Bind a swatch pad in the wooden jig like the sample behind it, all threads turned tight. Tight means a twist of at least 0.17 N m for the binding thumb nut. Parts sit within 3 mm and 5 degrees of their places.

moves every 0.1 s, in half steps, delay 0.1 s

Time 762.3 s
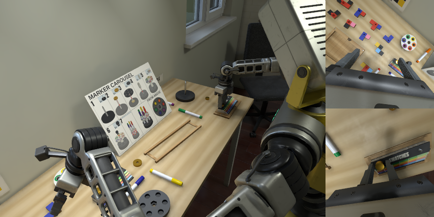C533 R577668510501600500559500581034e645601490 L431625345450587506513500599110e497607289

R500500500500390500500
R500500500500390500500
R500500500500390502500
R502500500500392500500
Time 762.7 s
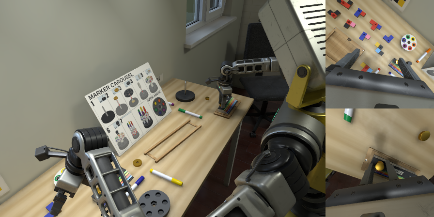C533 R577668510500600500482500598034e645601490 L431625345450587506513500599110e497607289

R502500500500392500500
R500502500500390500500e496492502
R500502500500390500500
R498498500500392500500
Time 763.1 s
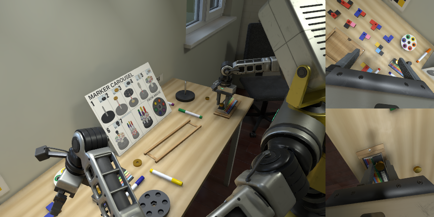C533 R577668510500600500416500554034e645600490 L431625345450587506513500599110e497607289

R500500500500392500500
R500500500500390500500
R500500500500390500500
R500500500500392500500
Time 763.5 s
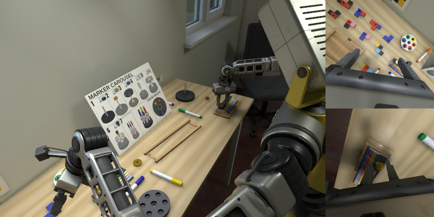C533 R577668510500600500403500476034e645600490 L431625345450587506513500599110e497607289

R500500500500398500500
R500500500500436500500
R500500500500476500500
hold
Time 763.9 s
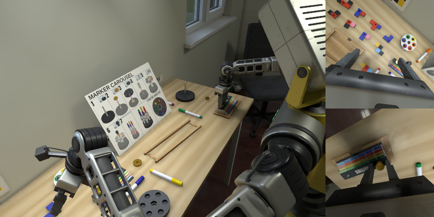C533 R577668510500600500433500426034e645600490 L431625345450587506513500599110e497607289

R500500500500502500485
hold
hold
hold
R500500500500508500493
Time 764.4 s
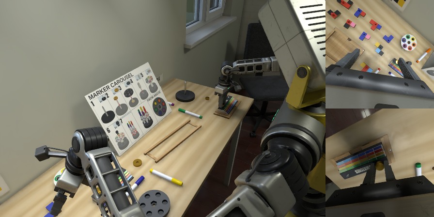C533 R577668510500600500432500426024e645600490 L431625345450587506513500599110e497607289

R500500500500546500504
R500500500500586500500
R500500500500606500500e496494502
R500500500500612500500
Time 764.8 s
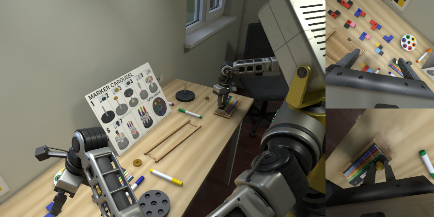C533 R577668510500600500408500461024e645600490 L431625345450587506513500599110e497607289

R500500500500612500500
R500500500500612500500
R500500500500612500500
R500500500500612500500
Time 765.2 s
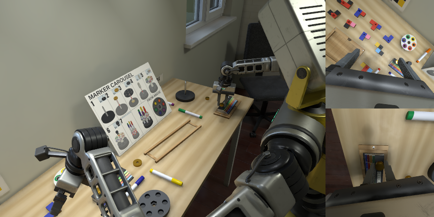C533 R577668510500600500409500542024e645600490 L431625345450587506513500599110e497607289

R500500500500612500500
R500500500500612500500
R500500500500610500500
R500500500500610500500e500496500
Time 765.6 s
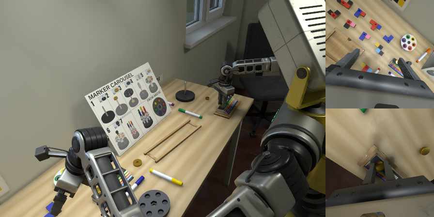C533 R577668510500600500470500596024e645601490 L431625345450587506513500599110e497607289

R500500500500612500500
R500500500500612500500
R500500500500612500500
R500500500500612500500
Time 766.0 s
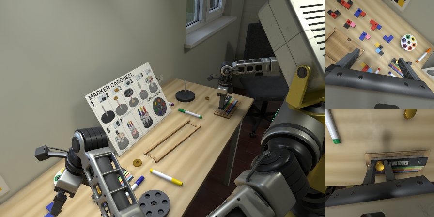C533 R577668510500600500550500586024e645601490 L431625345450587506513500599110e497607289

R500500500500612500500
R500500500500612500500
R500500500500612500500e502496500
R500500500500612500500
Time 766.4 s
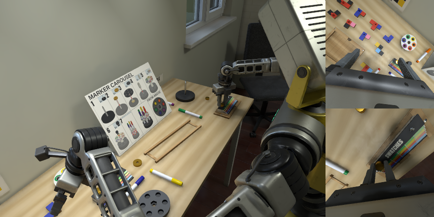C533 R577668510500600500598500521024e645601490 L431625345450587506513500599110e497607289

R500500500500612500500
R500500498500612500500
R500500498500612500500
R500500500500612500500
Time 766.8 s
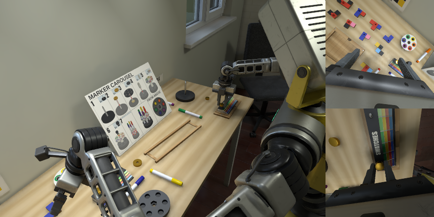C533 R577668510500600500581500441024e645601490 L431625345450587506513500599110e497607289

R500500500500610500500e502496500
R500500500500604500500
R500500500500566500500
R500500500500524500500
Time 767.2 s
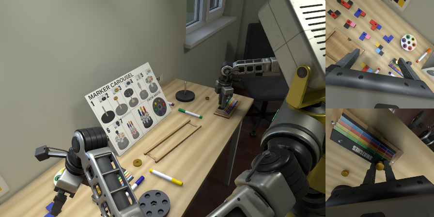C533 R577668510500600500517500402024e645601490 L431625345450587506513500599110e497607289

hold
hold
R500500500500500500510
R500500500500500500508
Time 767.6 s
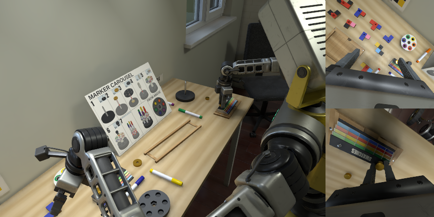C533 R577668510500600500513500401024e645601490 L431625345450587506513500599110e497607289

hold
hold
R500500500500492500500
R500500500500454500500
R500500500500414500500
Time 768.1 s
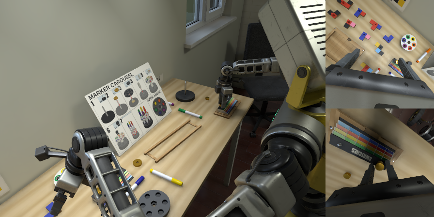C533 R577668510500600500520500402032e645601490 L431625345450587506513500599110e497607289

R500500500500396500500
R500500500500394500500
R500500500500392500500
R500500500500392500500e502494500
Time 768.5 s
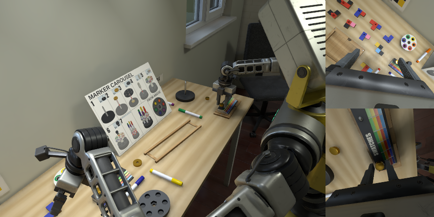C533 R577668510500600500582500442032e645601490 L431625345450587506513500599110e497607289

R500500500500392500500
R500500500500392500500
R502500500500392500500
R500500500500392500500
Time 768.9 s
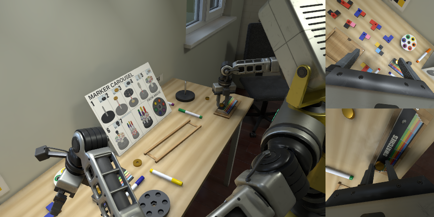C533 R577668510500600500598500519032e645601490 L431625345450587506513500599110e497607289

R500500500500392500500
R500500500500392500500
R500500500500392502500e504494500
R500500500500392502500
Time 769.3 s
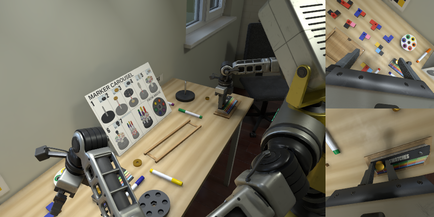C533 R577668510500600500554500584032e645601490 L431625345450587506513500599110e497607289

R500500500500394500500
R500500500500394500500
R500500500500392500500
R500500500500392500500
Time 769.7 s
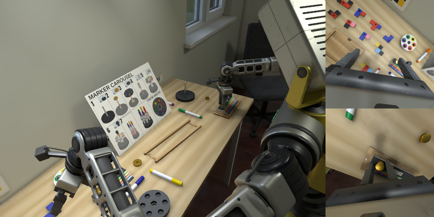C533 R577668510500600500477500597032e645601490 L431625345450587506513500599110e497607289

R500500500500392500500
R500500500500392500500e502494500
R500500500500392500500
R500500500500392500500
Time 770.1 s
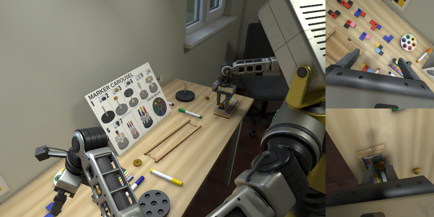C533 R577668510500600500414500551032e645600490 L431625345450587506513500599110e497607289

R500500500500392500500
R500500500500392500500
R500500500500392500500
R500500500500400500500
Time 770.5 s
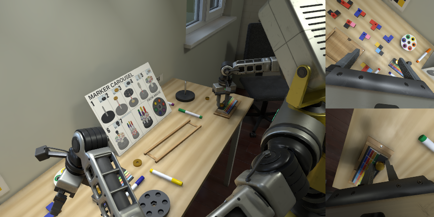C533 R577668510500600500404500473032e645600490 L431625345450587506513500599110e497607289

R500500500500436500500
hold
hold
R500500500500500500487
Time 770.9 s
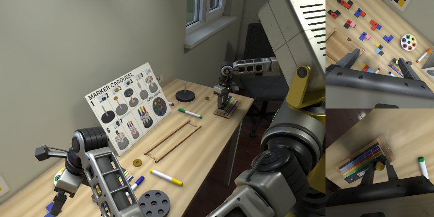C533 R577668510500600500421500439032e645601490 L431625345450587506513500599110e497607289

hold
hold
hold
R500500500500508500493e496492502
R500500500500546500504
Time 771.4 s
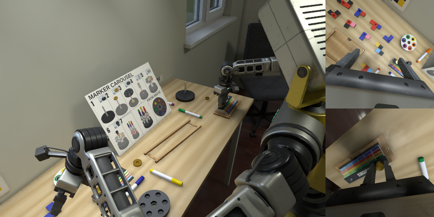C533 R577668510500600500421500439024e645601490 L431625345450587506513500599110e497607289

R500500500500586500500
R500500500500604500500
R500500500500606500500
R500500500500608500500
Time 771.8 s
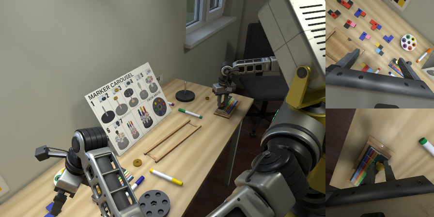C533 R577668510500600500401500487024e645600490 L431625345450587506513500599110e497607289

R500500500500608500500
R500500500500608500500
R500500500500608500500
R502500500500608500500e502496500
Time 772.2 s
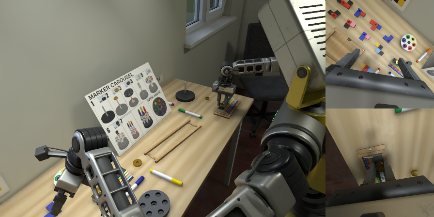C533 R577668510500600500422500562024e645601490 L431625345450587506513500599110e497607289

R502500500500608500500
R500500500500608500500
R500500500500608500500
R500500500500608500500
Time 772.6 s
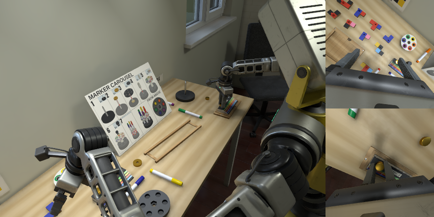C533 R577668510500600500490500600024e645601490 L431625345450587506513500599110e497607289

R500500500500608500500
R500500500500608500500
R500500500500608500500e502494500
R500500498500608500500
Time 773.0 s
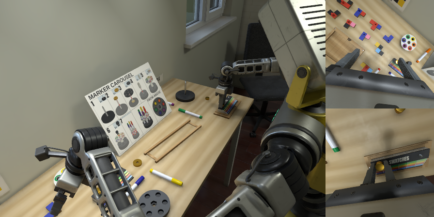C533 R577669510500600500565500576024e645601490 L431625345450587506513500599110e497607289

R500500498500608500500
R500500500500608500500
R500500500500608500500
R500500500500608500500
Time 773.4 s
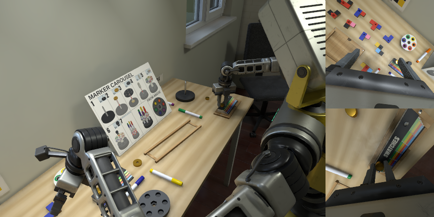C533 R577669510500600500600500505024e645601490 L431625345450587506513500599110e497607289

R500500500500608500500
R500500500500608500500
R500500500500608500500e502496500
R500500500500608500500
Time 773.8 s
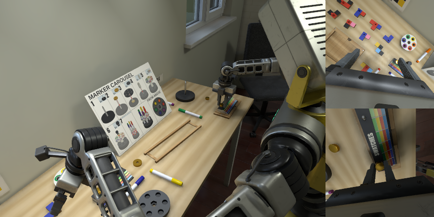C533 R577669510500600500573500432024e645602490 L431625345450587506513500599110e497607289

R500500500500600500500
R500500500500564500500
hold
R500500500500504500500
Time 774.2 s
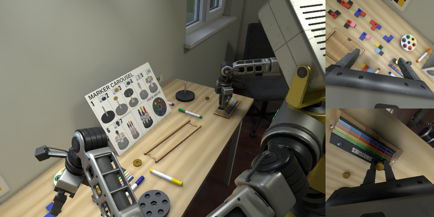C533 R577669510500600500515500401024e645601490 L431625345450587506513500599110e497607289

hold
hold
R500500500500500500510
R500500500500500500508
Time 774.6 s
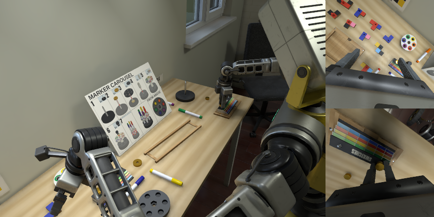C533 R577669510500600500513500401024e645601490 L431625345450587506513500599110e497607289

hold
hold
R500500500500492500500
R500500500500454500500
R500500500500416500500
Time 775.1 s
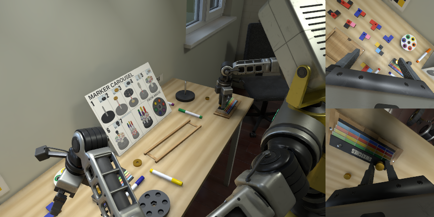C533 R577669510500600500515500401032e645601490 L431625345450587506513500599110e497607289

R500500500500396500500
R500500500500392500500
R500500500500392500500e498490502
R500500500500392500500
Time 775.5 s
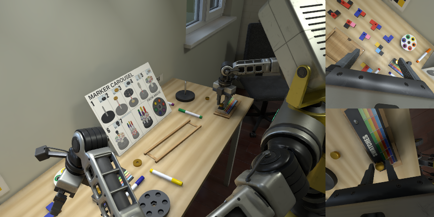C533 R577669510500600500576500435032e645602490 L431625345450587506513500599110e497607289

R500498500500392500500
R500500500500392500500
R500500500500392500500
R500500500500392500500
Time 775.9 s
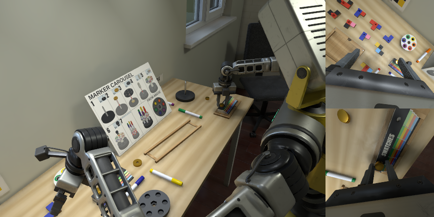C533 R577669510500600500600500509032e645601490 L431625345450587506513500599110e497607289

R500500500500392500500
R500500500500392500500
R500500500500392500500
R500500500500392500500
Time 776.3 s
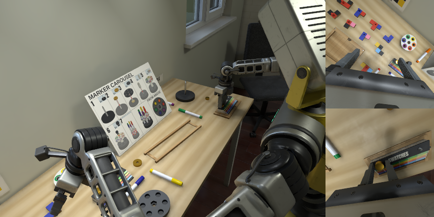C533 R577668510500600500562500578032e645601490 L431625345450587506513500599110e497607289

R500500500500394500500
R500500500500394500500e500494500
R500500500500392500500
R498500500500392500500
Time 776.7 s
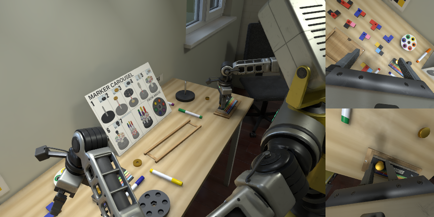C533 R577669510500600500487500599032e645601490 L431625345450587506513500599110e497607289

R500502500500392500500
R500500500500392500500
R500500500500392500500
R500500500500392500500
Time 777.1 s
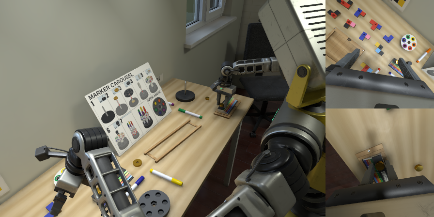C533 R577669510500600500419500559032e645601490 L431626345450587506513500599110e498607289

R500500500500392500500e496494502
R500500500500392500500
R500498500500392500500
R500500500500400498500
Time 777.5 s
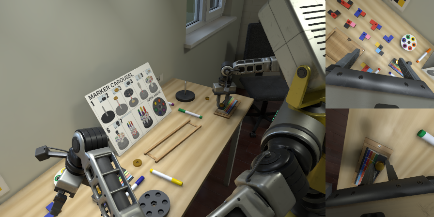C533 R577669510500600500402500483032e645600490 L431625345450587506513500599110e497607289

R500500500500436500500
hold
hold
R500500500500500500487
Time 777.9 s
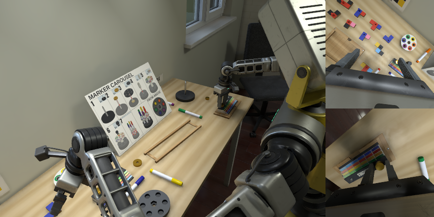C533 R577668510500600500421500439032e645600490 L431625345450587506513500599110e497607289

hold
hold
hold
R500500500500508498493
R500500500500546498504
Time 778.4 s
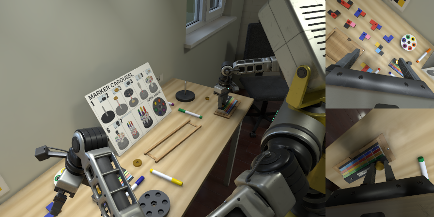C533 R577668510499600500421500439024e645600490 L431625345450587506513500599110e497607289

R500500500500586500500
R500500500500604500500
R500500500500606500500
R500500500500608500500e502496500
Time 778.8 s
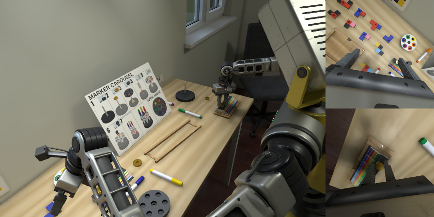C533 R577668510500600500401500487024e645600490 L431625345450587506513500599110e497607289

R500500500500608500500
R500500500500608500500
R500500500500608500500
R500500500500608500500
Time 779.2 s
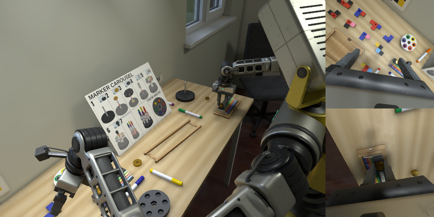C533 R577669510500600500422500562024e645600490 L431625345450587506513500599110e497607289

R502500500500608500500
R502500500500608500500
R500500500500608500500e500496500
R500500500500608500500
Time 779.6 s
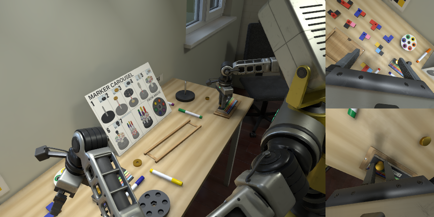C533 R577669510500600500490500600024e645601490 L431625345450587506513500599110e497607289

R500500500500608500500
R500500500500608500500
R500500500500608500500
R500500500500608500500
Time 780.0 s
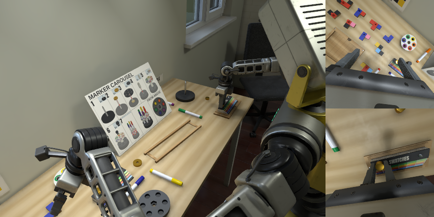C533 R577669510500600500565500576024e645601490 L431625345450587506513500599110e498607289

R500500500500608500500e502498500
R500500500500608500500
R500500500500608500500
R500500500500608500500
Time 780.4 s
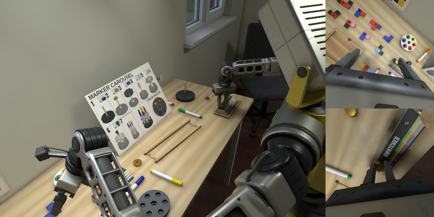C533 R577669510500600500600500506024e645601490 L431625345450587506513500599110e497607289

R500500500500608500500
R500500500500608500500e502496500
R500500500500608500500
R500500500500608500500
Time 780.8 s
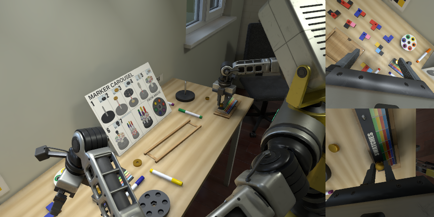C533 R577669510500600500573500432024e645601490 L431625345450587506513500599110e497607289

R500500500500602500500
R500500500500564500500
hold
R500500500500504500500
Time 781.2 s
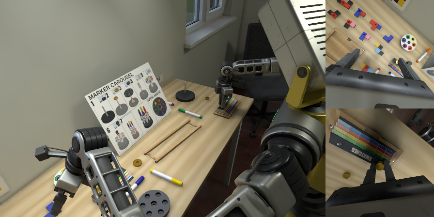C533 R577669510500600500515500401024e645602490 L431625345450587506513500599110e497607289

hold
hold
R500500500500500500510
R500500500500500500508
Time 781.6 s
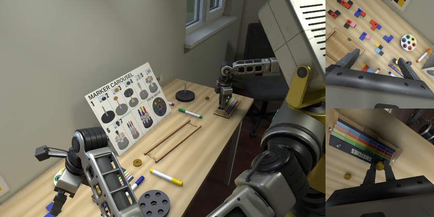C533 R577669510500600500513500401024e645602490 L431625345450587506513500599110e497607289

hold
hold
R500500500500492500500
R500500500500454500500
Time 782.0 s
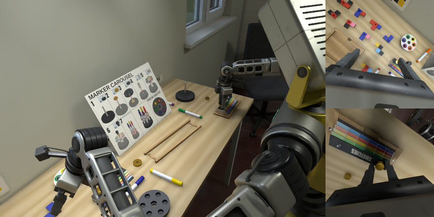C533 R577669510500600500514500401032e645602490 L431625345450587506513500599110e497607289

R500500500500414500500
R500500500500396500500
R500500500500394500500e502494500
R500500500500392502500
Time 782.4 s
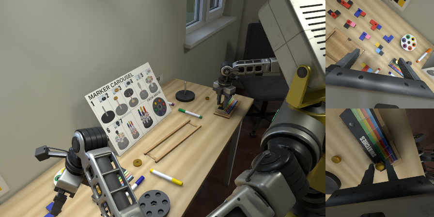C533 R577669510500600500569500427032e645602490 L431625345450587506513500599110e497607289

R500500500500392502500
R500500500500392500500
R500500500500392500500
R500500500500392500500
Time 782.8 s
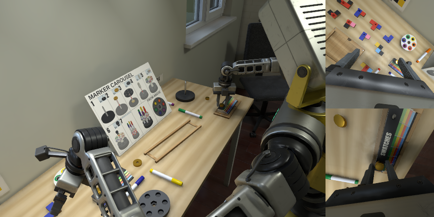C533 R577669510500600499600500499032e645601490 L431625345450587506513500599110e497607289

R500500500500392500500
R500500500500392500500e498490502
R500500500500392500500
R500498500500392502500
